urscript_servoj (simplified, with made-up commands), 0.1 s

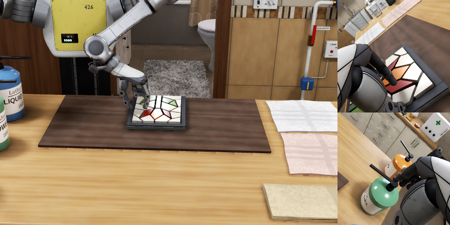R joints 90 69 -45 94 -100 96 -137, 614 -240 321, 0 0 -100, 100 0 0, 104, tips 9 -10 133, 25 112 135, 7 113 135, -11 113 131. L joints 108 42 -111 108 87 -97 158, 646 192 61, 4 13 -99, -24 -96 -14, 19, tips 14 -26 134, 17 -75 135, 7 -47 74, -11 -44 66. Torso joints 617. Base. Camera 2103 89 733, -89 13 -43, 13 99 1
right: servoj([1.5707, 1.2129, -0.7895, 1.6399, -1.7486, 1.6786, -2.3982])
right: rq_move(0)
right: set_thumb([0.009, -0.010, 0.133])
right: set_index([0.025, 0.112, 0.135])
right: set_middle([0.007, 0.113, 0.135])
right: set_ring([-0.011, 0.113, 0.131])
left: servoj([1.8875, 0.7322, -1.9312, 1.8871, 1.5186, -1.6982, 2.7551])
left: rq_move(208)
left: set_thumb([0.014, -0.026, 0.134])
left: set_index([0.017, -0.075, 0.135])
left: set_middle([0.007, -0.047, 0.074])
left: set_ring([-0.011, -0.044, 0.066])
set_torso([0.617])
set_base([0.000, 0.000, 0.0000])

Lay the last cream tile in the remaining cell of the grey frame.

left: servoj([1.8868, 0.7319, -1.9314, 1.8865, 1.5178, -1.6977, 2.7556])
left: rq_move(207)
left: set_index([0.016, -0.075, 0.135])
left: set_middle([0.007, -0.047, 0.079])
left: set_ring([-0.011, -0.043, 0.071])
set_base([0.000, 0.000, 0.0001])
